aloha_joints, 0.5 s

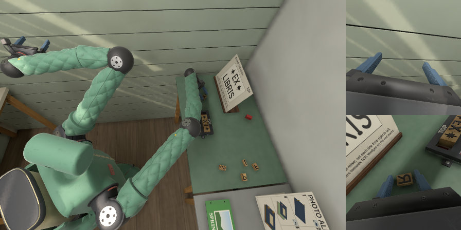R joints 102 -4 -119 52 -102 105 127, 989 17 894, 16 -75 -65, -98 -21 0, 56. L joints 129 -7 53 143 121 95 -106, 241 671 1344, 67 74 -7, 73 -67 -10, 110. Torso joints 512. Base. Camera 298 -349 1947, 32 33 -89, 76 -65 4
[2.249, -0.125, 0.925, 2.489, 2.113, 1.666, -1.849, 1.00, 1.772, -0.067, -2.078, 0.902, -1.772, 1.841, 2.214, 0.51, 0.512, 0.000, 0.000, 0.000]

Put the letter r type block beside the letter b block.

[2.249, -0.124, 0.926, 2.489, 2.113, 1.666, -1.849, 1.00, 1.766, -0.067, -2.081, 0.903, -1.774, 1.838, 2.218, 0.51, 0.512, 0.000, 0.000, 0.000]
